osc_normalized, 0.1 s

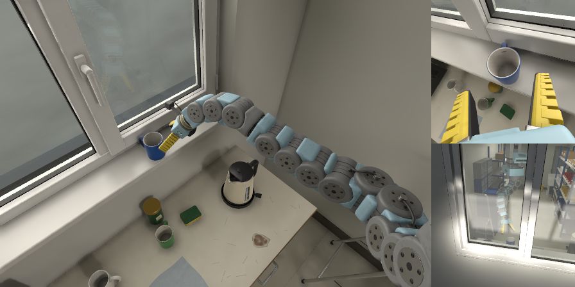R 819 -350 1306, 63 6 -77, 8 -100 -1, 92. Base. Camera 469 225 2040, 17 -63 -76, -96 -28 2

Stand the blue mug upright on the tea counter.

[0.011, -0.014, -0.003, -0.012, -0.022, 0.002, -1.00, 0.000, 0.000, 0.000]
